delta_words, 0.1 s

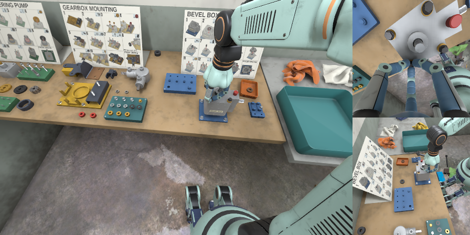R 137 418 355, 0 100 0, 40 0 -92, 7, tips 0 -12 147, 10 5 147, -10 6 146. Camera 560, 0 85 53, 100 0 0

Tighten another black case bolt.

R up 2 ccw 5t500498500i501501500m499500500
